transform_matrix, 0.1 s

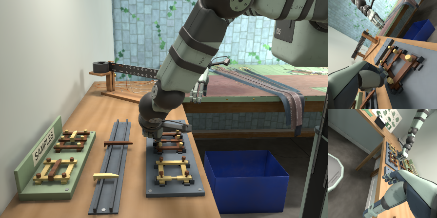R 327 -207 68, -1 0 -100, 36 93 -1, 81, tips 13 -10 103, 18 89 104, 3 90 105, -11 90 102. L 493 111 23, 11 -16 -98, -7 98 -17, 0, tips 29 -58 81, 17 -36 53, 4 -34 54, -8 -32 49. Base. Camera 440 859 399, 3 -94 -34, -100 -3 1
right matrix: -0.935 0.356 -0.012 0.327 0.356 0.935 -0.004 -0.207 0.010 -0.008 -1.000 0.068; gripper: 0.081; thumb: 0.013 -0.010 0.103; index: 0.018 0.089 0.104; middle: 0.003 0.090 0.105; ring: -0.011 0.090 0.102
left matrix: -0.991 -0.069 0.111 0.493 -0.087 0.982 -0.165 0.111 -0.098 -0.173 -0.980 0.023; gripper: 0.000; thumb: 0.029 -0.058 0.081; index: 0.017 -0.036 0.053; middle: 0.004 -0.034 0.054; ring: -0.008 -0.032 0.049
base: 0.000 0.000 0.000

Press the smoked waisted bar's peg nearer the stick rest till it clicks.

right matrix: -0.934 0.356 -0.012 0.328 0.356 0.935 -0.002 -0.207 0.011 -0.007 -1.000 0.068
left matrix: -0.991 -0.070 0.112 0.491 -0.087 0.985 -0.148 0.110 -0.100 -0.156 -0.983 0.013; thumb: 0.029 -0.051 0.091; index: 0.017 -0.035 0.054; ring: -0.008 -0.032 0.050
